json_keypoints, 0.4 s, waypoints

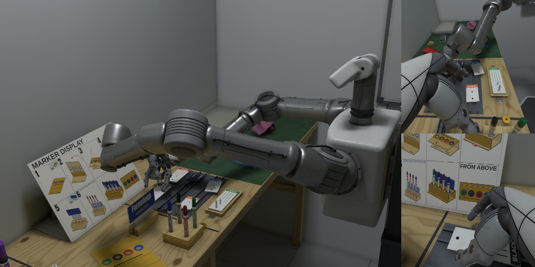R 774 92 52, 0 58 -81, 100 -2 -2, 40, tips 12 12 134, 16 90 135, 7 47 80, -11 43 71. L 622 222 209, -47 -17 -87, -35 94 0, 104, tips 9 10 133, 25 -112 135, 7 -113 135, -11 -113 131. Base. Camera -185 1319 916, 48 -79 -39, -86 -51 -3
{"right": {"points": [774.4, 21.7, 149.3, 744.1, 92.3, 52.3, 804.2, 91.3, 51.4], "thumb": [12.3, 11.9, 133.8], "index": [15.7, 89.6, 135.5], "middle": [6.7, 46.9, 80.1], "ring": [-10.8, 43.4, 71.3]}, "left": {"points": [677.7, 242.7, 312.9, 600.4, 279.8, 208.6, 643.2, 163.7, 209.0], "thumb": [8.8, 10.0, 133.1], "index": [24.9, -112.4, 134.9], "middle": [6.5, -112.6, 135.3], "ring": [-11.4, -113.2, 131.3]}, "base": [0.0, 0.0, 0.000]}

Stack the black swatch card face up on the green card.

{"right": {"points": [776.7, 39.0, 112.0, 747.1, 110.1, 15.2, 807.2, 108.5, 14.4], "thumb": [12.1, 12.0, 133.8], "index": [15.7, 90.3, 135.5], "middle": [6.7, 46.9, 80.2], "ring": [-10.8, 43.7, 70.6]}, "left": {"points": [677.5, 242.0, 313.1, 600.2, 279.4, 208.9, 642.9, 163.3, 209.0], "thumb": [8.8, 9.9, 133.1], "index": [24.9, -112.5, 134.8], "middle": [6.5, -112.5, 135.3]}, "base": [0.1, 0.0, 0.000]}
